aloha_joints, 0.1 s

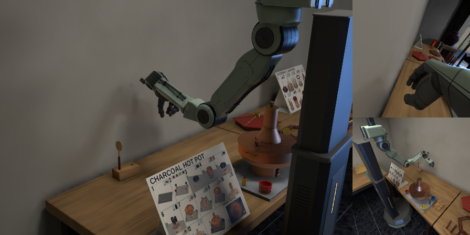R joints 8 31 76 -42 -92 91, 713 -232 236, 28 -12 -95, -20 -98 7, 23, tips 19 35 148, 30 77 150, 8 77 149, -13 48 80. Torso joints 724. Base. Camera -448 1199 872, 57 -75 -34, -79 -61 2
[0.138, 0.549, 1.332, -0.732, -1.603, 1.589, 0.20, 0.019, 0.035, 0.148, 0.030, 0.077, 0.150, 0.008, 0.077, 0.149, -0.013, 0.048, 0.080, 0.724, 0.000, 0.000, 0.000]

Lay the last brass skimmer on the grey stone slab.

[0.036, 0.537, 1.350, -0.752, -1.675, 1.655, 0.21, 0.019, 0.034, 0.148, 0.030, 0.078, 0.150, 0.008, 0.077, 0.149, -0.013, 0.048, 0.080, 0.724, 0.000, 0.000, 0.000]
